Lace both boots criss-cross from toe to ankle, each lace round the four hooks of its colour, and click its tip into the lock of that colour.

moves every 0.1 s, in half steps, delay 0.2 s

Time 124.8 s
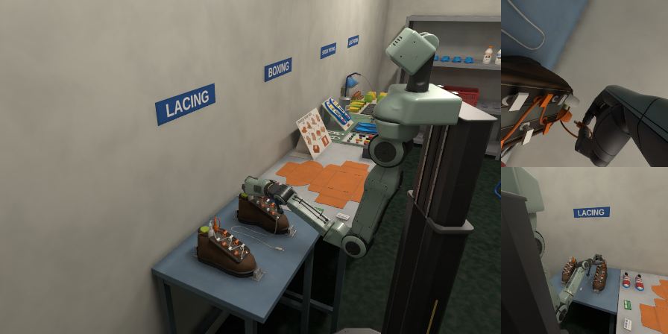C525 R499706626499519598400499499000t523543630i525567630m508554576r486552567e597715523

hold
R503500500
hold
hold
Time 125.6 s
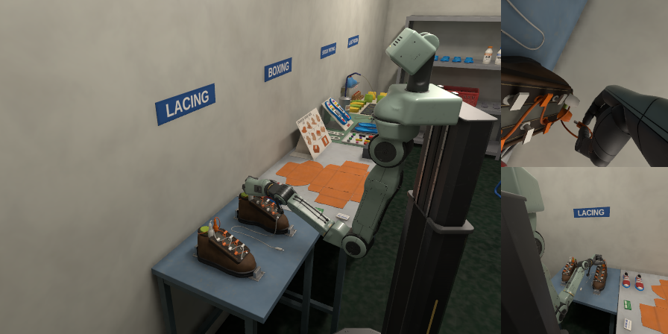C525 R500707626499520598400499499000t523543630i525567630m508554576r486552567e597715523

R500510500
R500510500
R500512500
R500514500t503527483i507473478
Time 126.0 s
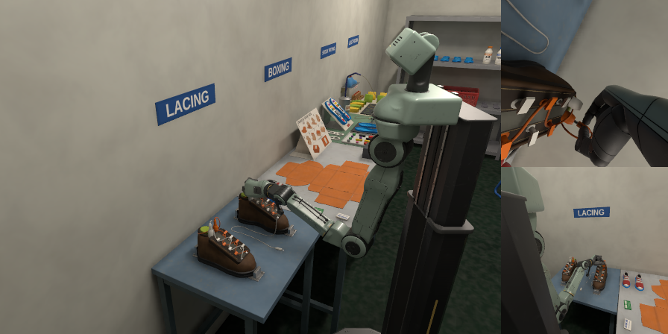C525 R500709626500522598400501499000t523544629i525567631m508554576r486552567e597715523

R500516500
R500518500499500502500
R500520500
R502524501497500503500
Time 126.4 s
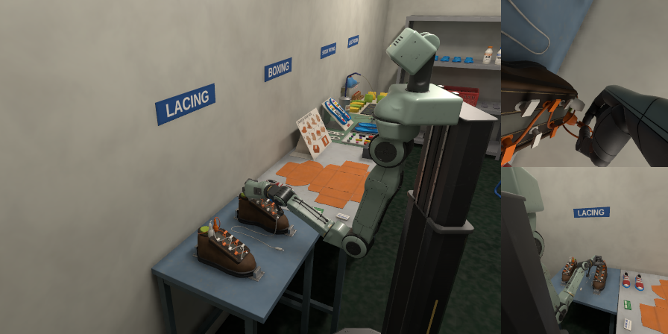C525 R499710626499521598400501499000t522544628i524567631m508554576r486552567e598715523

R502528501497500503500
R502530501499500502500
R501526498499500502500
Rt506527482i506473479
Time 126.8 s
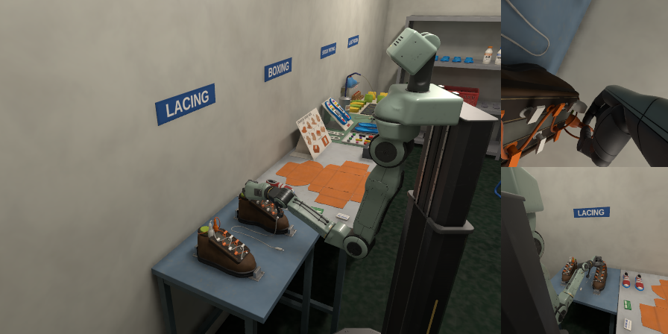C525 R499712626499521598400497499000t520545628i524567631m508554576r486552567e598715522

R500526500498500499500
hold
hold
R500514500498500493500
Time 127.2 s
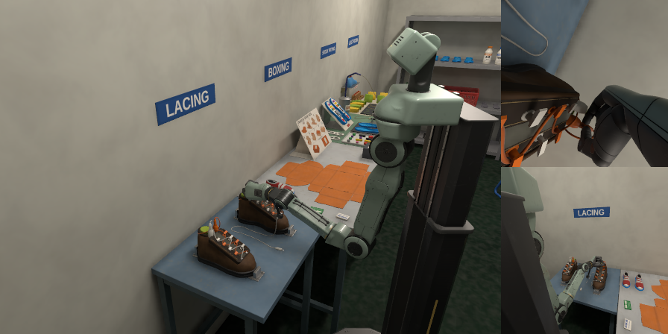C525 R499712626498521598400495499000t519545628i525568632m508554576r486552567e599715522

R500506500499500489500t506521487i505479485
R500504500t502507497i502492496
Rt499500500i500500501
Rt499499500i500501500
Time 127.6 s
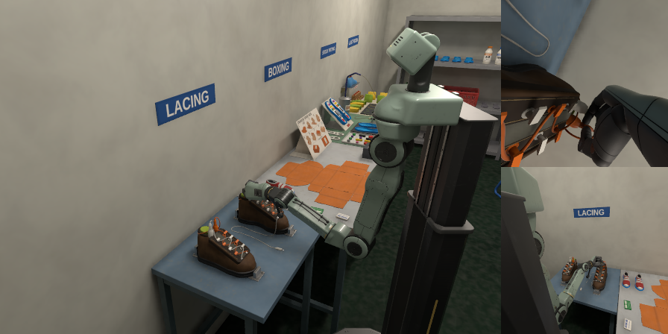C525 R499712626499522598400499499000t519545628i524568632m508554576r486552567e598715522

hold
Rt501499499i500501499
Rt501497499i500503499
Rt502492500i499508499m500499504r500498503
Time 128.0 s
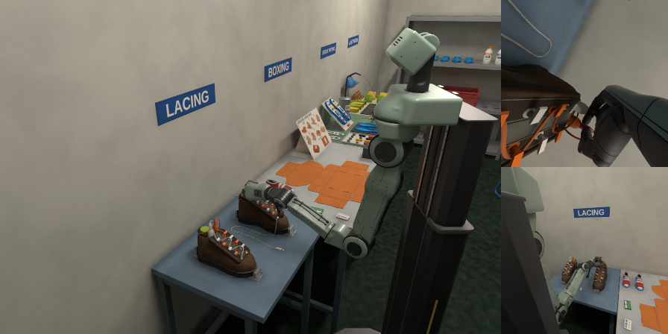C525 R499712626499522598400500499000t518544628i524569632m508554576r486552567e598715522

Rt502491501i498509499m500498508r501497507
Rt502495501i499505499m500498509r501497508
Rt502499501i500501500m500499508r500498508
R500494490m500500506r500499506
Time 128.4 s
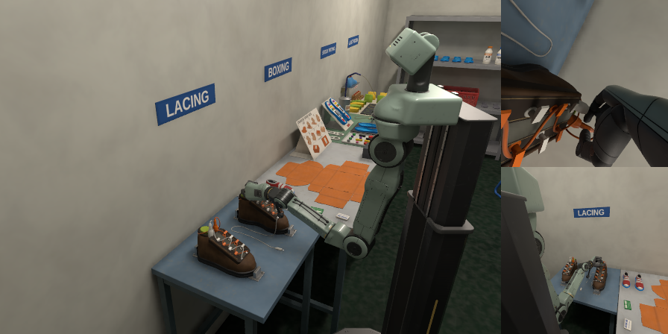C525 R500712626499522598400500499010t520536628i523577631m508553582r486549572e598715522

R501488477i500499500r500500504
R499478466
R504468457497500500500
R520462441486498499500
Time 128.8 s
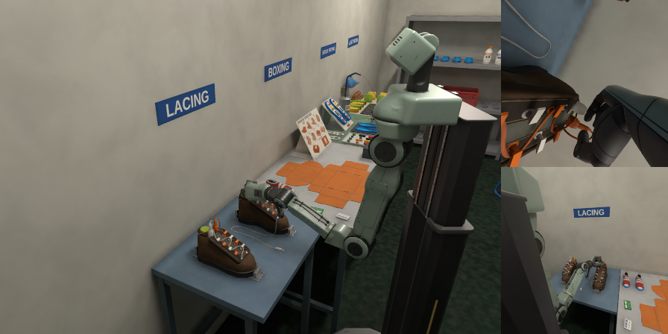C525 R499711623499522598400500499009t522536629i523577631m508552589r487548579e599716521

R535460425474492497500
R540464419470486496500m500500501
R542472420468484495500
R540484426469484490500
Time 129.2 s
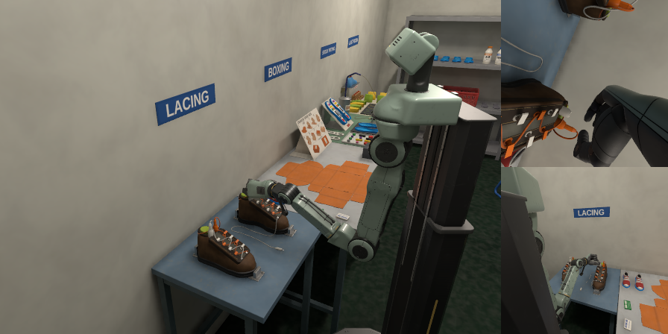C525 R504703608495534594400501494009t522536629i523577631m508552589r487548579e604716517

R536496431470482489500
R532508436473480488500
R532518438475480487500
R531526443473480486500
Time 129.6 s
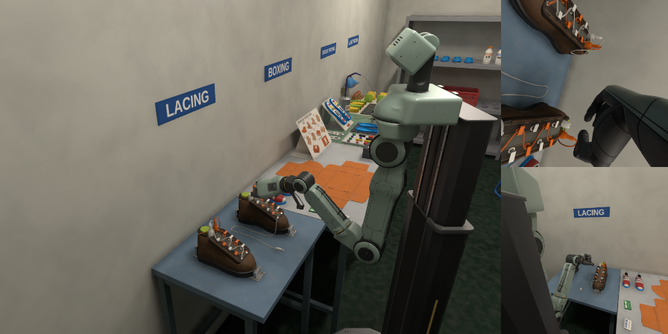C525 R512701591485554583402504480009t522536629i523577631m508552590r487548579e608716515

R527532448474480484500
R524540452474480484500
R521544455473480483500
R522548461474480481500
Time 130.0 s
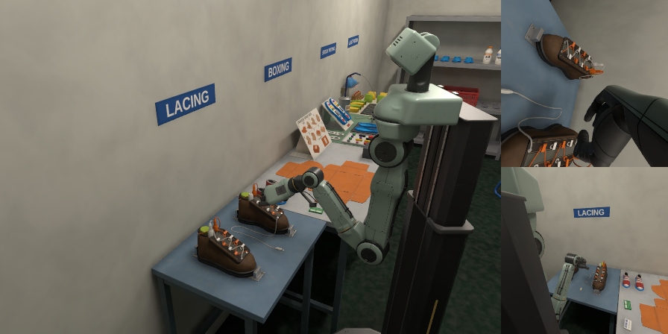C525 R518708578480570568407509464009t522536629i523577631m508552590r487548579e610716514

R518552466476480483500
R516556471476480483500
R512558479473482483500
R509560486473482483500
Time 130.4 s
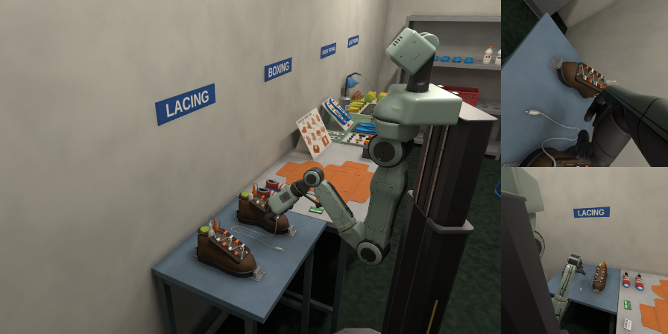C525 R522719568480584551416512448009t522536629i523577631m508552590r487548579e609716514

R506562492474482484500
R504562495473482486500
R503562500472482487500
R503560505473484488500
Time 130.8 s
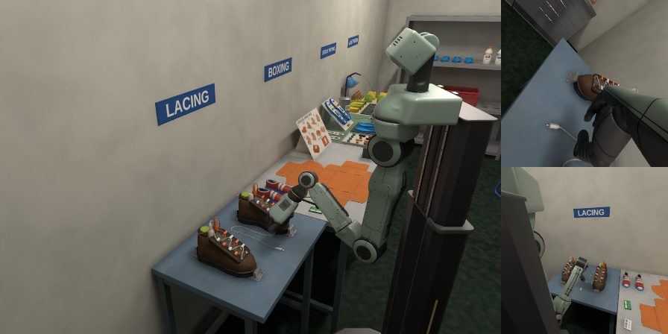C525 R525733564485594530425509434009t522536629i523577631m508552590r487548579e605716518

R502552507475488490500
R501534506482492493500
R500514503493496496500
R500504500
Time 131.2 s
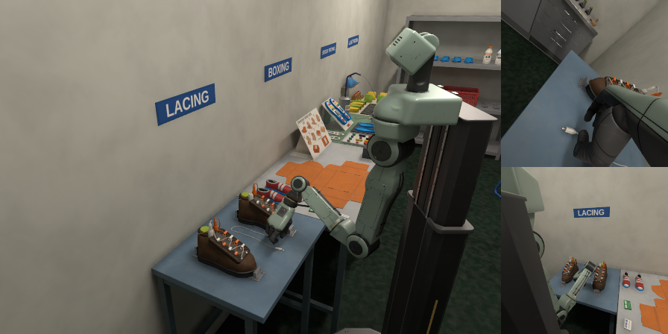C525 R525745564490599510434501425009t522536629i523577631m508552590r487548579e601715524

hold
hold
hold
hold
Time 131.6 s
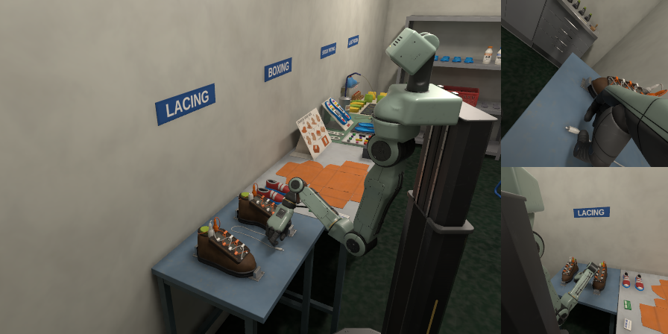C525 R525746564491599508434500424009t522536629i523577631m508552590r487548579e600715525

R500522500
R500542500
R501542498
R500532500
R500524500
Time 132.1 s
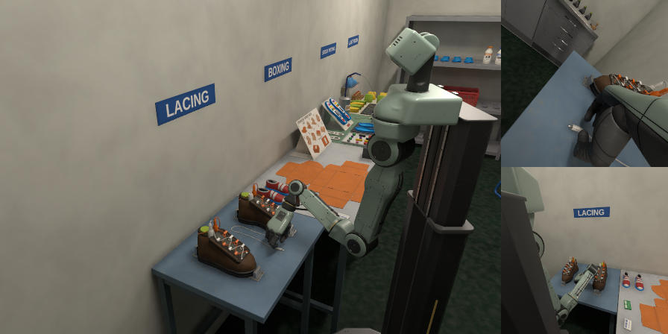C525 R525752564491599508434500424009t522536629i523577631m508552590r487548579e602716523

R500518500
R501510498
hold
Rt500501500i500499501
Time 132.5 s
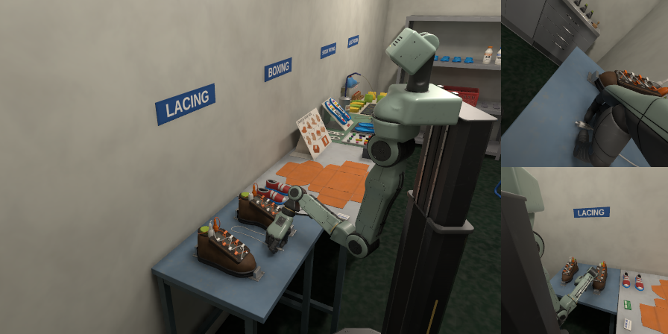C525 R525757564491599508434500424009t522536629i523577630m508552590r487548579e602716523

Rt500504500i500496501
hold
Ri500496501
Rt500502500i500496501
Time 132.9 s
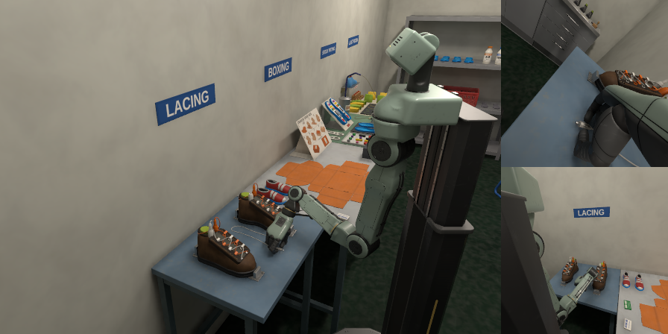C525 R525757564491599508434500425005t522539629i524574630m508552590r487548579e602716523

Ri500496501
Rt500503500i500496501
Rt500504500i500496501
Rt500500499i500499500
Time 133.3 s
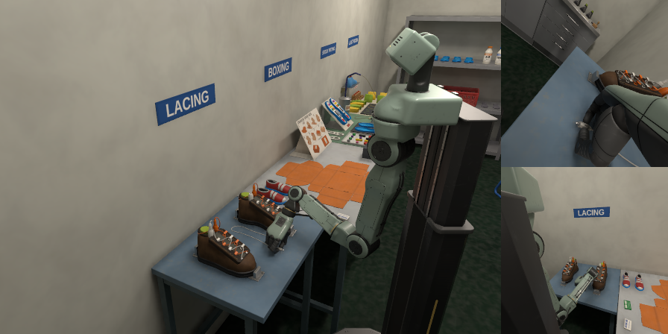C525 R525757564491599508434500425001t522541629i524569630m508552590r487548579e602716523

Rt500502498i500498499m500500497r500500498
Rm500499496r500500496
R500496503t501504498i501497499
R500488500m500500496r500500496
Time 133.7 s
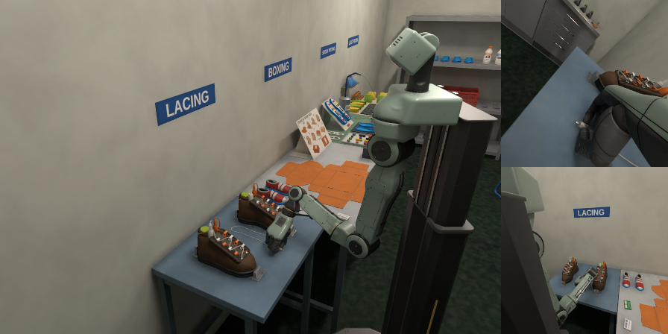C525 R525757564491599508434500425000t522542628i525568630m508552587r487549577e602716523

R500480500m500500496r500500497
R500476500t500503499m500500496r500500497
R500468500i500497498m500500496r500501497
R500464500r500501497
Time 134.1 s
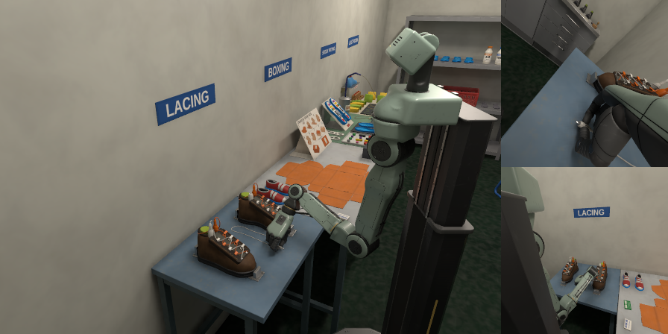C525 R525753564491599508434500425000t523542628i525568630m508552583r487549573e602716523

R500478500m500501497
Rr500501498
hold
hold
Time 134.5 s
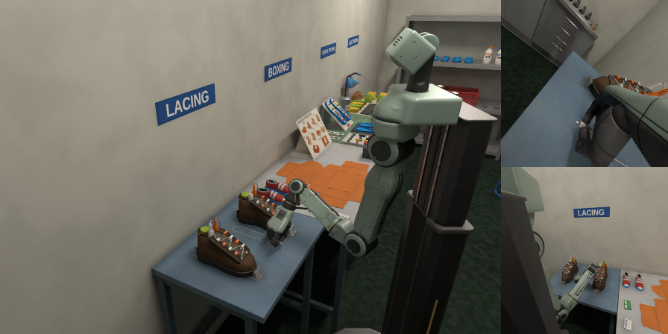C525 R525748564491599508434500425000t522542628i525568630m508552579r487550570e601715524

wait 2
R508458494491508511500t501506498i501493497m500501500r500500501
R514414489482516522500t501511495i502489494
R520398485478518526500t502514494i503487493m500501499r500501500
R523396485477518525500i503486493m500501498r500501498
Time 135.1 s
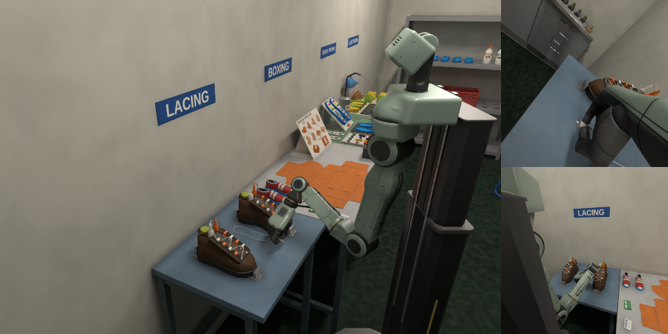C525 R526739563483599502430490429000t523543628i525568630m508553578r487550570e603716523

R523394488477516525500i502486492
R522396489478514524500
R522394489479512522500m500500499
R522394489479510522500
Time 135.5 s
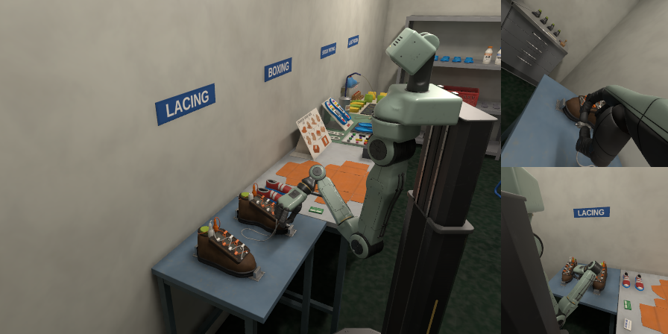C525 R530715559464593490427466441000t521544628i534564630m508554577r487551568e606716522

R522394489479506522500
R522394492481504520500t505513493
R521394494482502519500
R521394496483498517500t506513493i493488491
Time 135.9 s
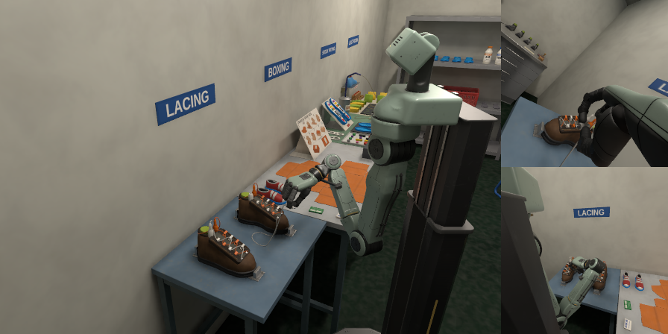C525 R535691557449584481431446452000t520545628i534564630m508554576r487551568e605716526

R521394496483498517500
R521392499482498516500
R520392501483496514500
R520392504483496514500t506513494
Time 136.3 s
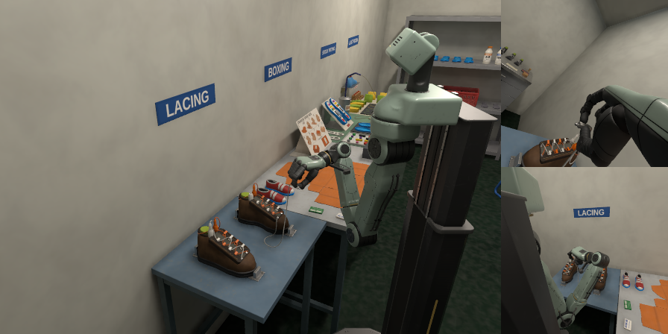C525 R539667556439574471439433459000t522544628i530566630m508554576r487551568e604713538

R518394507481498513500
R518394510480498512500
R517392514480500512500
R515392520480502509500
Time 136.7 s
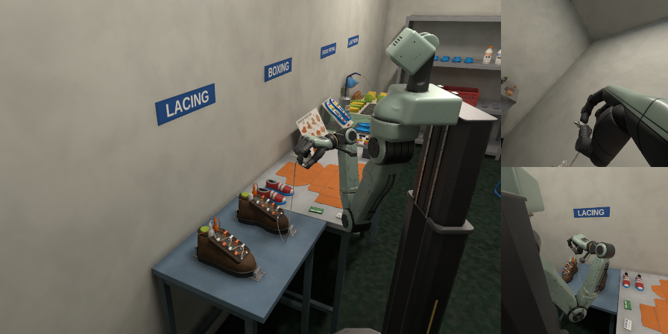C525 R543643557433563461446423467000t523544628i530566630m508554576r487551568e603707555

R514394527480504509500
R512396533477506509500
R509400543475508508500
R505406553474510507500
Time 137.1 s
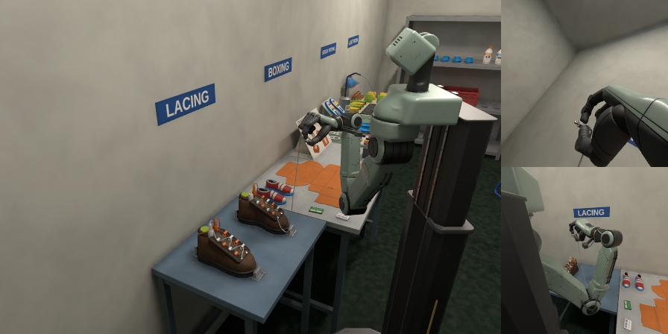C525 R547620562428553455450415481000t523544628i530566630m508554576r487551568e604698572

R501414565474514507500
R496422577472516506500t506514493i498486490
R490436588471516504500
R486454597469516503500
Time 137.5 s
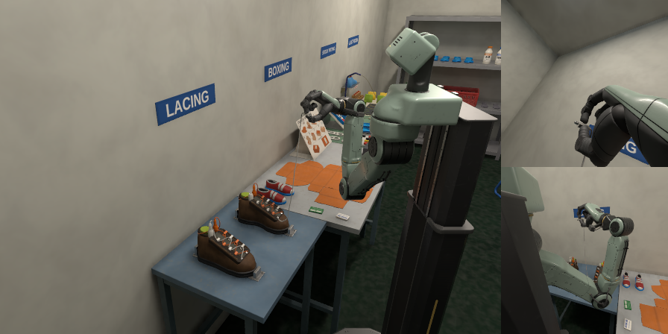C525 R547600576422541453453412502000t524544628i529566630m508554576r487551568e606688585

R482472604470518502500t503514494i501488493
R478488609472520500500
R478498612470520499500
R480504610471518497500
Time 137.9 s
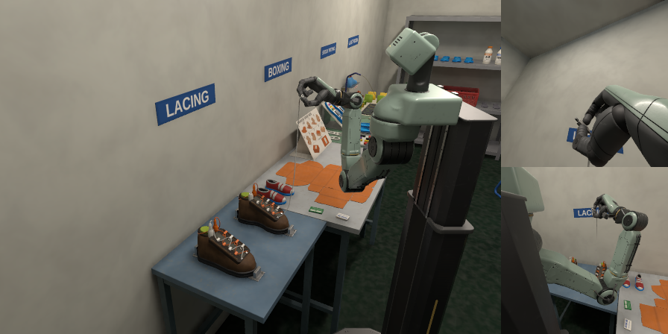C525 R544593598416530455455415527000t528543629i525566630m508554576r487551568e606684589

R481508608474520497500
R483514610474520497500
R487522608474520497500
R491530606474520497500t500513493
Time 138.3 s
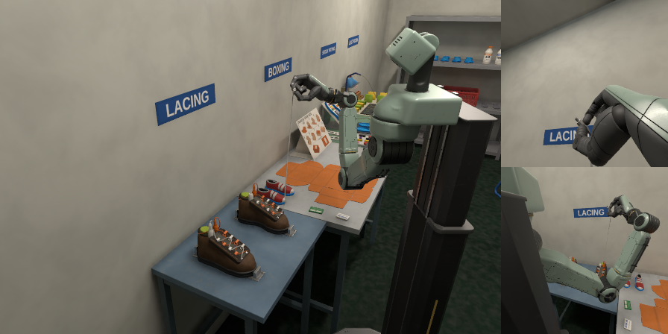C525 R540594622411523460458424549000t528544629i525566630m508554576r487551568e605682591

R495538604473520496500
R499544602473520496500
R507550602473520496500
R514556597474520494500
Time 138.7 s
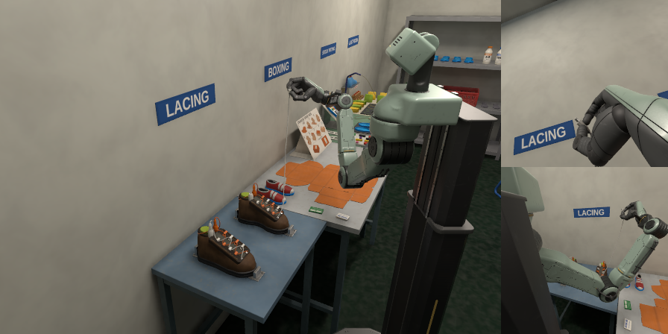C525 R539602645407518468464437569000t527543629i525566630m508554576r487551568e606681591

R518560592474518494500
R520564589473518496500
R521568585471520494500
R521572582471520494500
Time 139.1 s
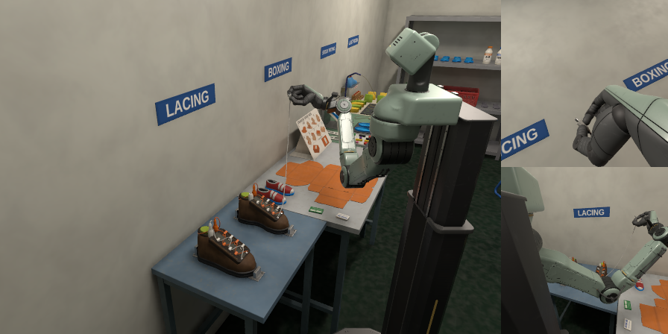C525 R543615666404515476472454584000t527543629i525566630m508554576r487551568e608681591

R518576579471518494500
R514578578470518496500t499513493i503488492
R505578579470518496500
R498580578471518494500
